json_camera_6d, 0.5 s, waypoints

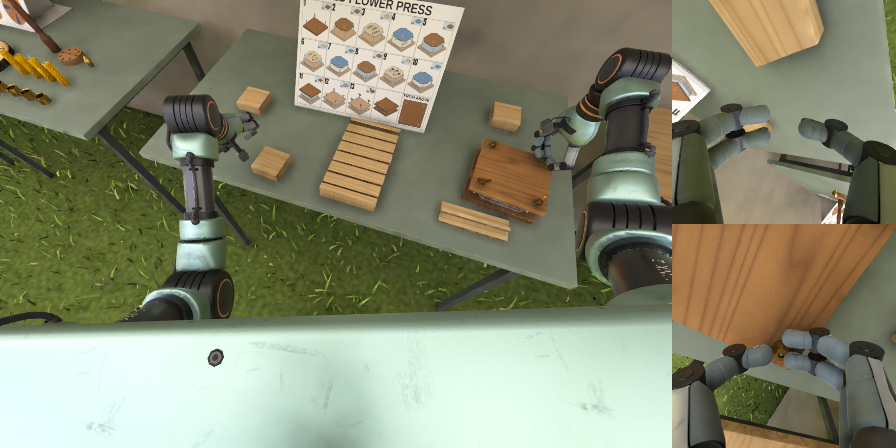R 529 -166 692, 1 45 89, -11 -89 44, 8, tips 0 -18 125, 12 7 131, -12 7 131. L -250 -222 700, -1 -15 99, -80 59 8, 24, tips 0 22 129, 12 -20 131, -12 -20 130. Base. Camera 613, 0 -45 -89
{"right": {"position": [0.529, -0.166, 0.692], "rotation": [-0.993, 0.107, -0.042, -0.114, -0.888, 0.445], "gripper": 0.008, "thumb": [0.000, -0.018, 0.125], "index": [0.012, 0.007, 0.131], "middle": [-0.012, 0.007, 0.131]}, "left": {"position": [-0.250, -0.222, 0.700], "rotation": [0.599, 0.791, 0.127, -0.801, 0.593, 0.080], "gripper": 0.024, "thumb": [0.000, 0.022, 0.129], "index": [0.012, -0.020, 0.131], "middle": [-0.012, -0.020, 0.130]}, "base": [0.000, 0.000, 0.000]}

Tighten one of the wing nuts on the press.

{"right": {"position": [0.528, -0.159, 0.708], "rotation": [-0.919, -0.351, 0.178, 0.394, -0.823, 0.410], "gripper": 0.000, "thumb": [0.000, -0.003, 0.122], "index": [0.012, -0.005, 0.123], "middle": [-0.012, -0.006, 0.123]}, "left": {"position": [-0.250, -0.223, 0.702], "rotation": [0.598, 0.792, 0.128, -0.802, 0.593, 0.077], "gripper": 0.025, "thumb": [0.000, 0.021, 0.129], "index": [0.012, -0.020, 0.131], "middle": [-0.012, -0.020, 0.131]}, "base": [0.000, 0.000, -0.001]}
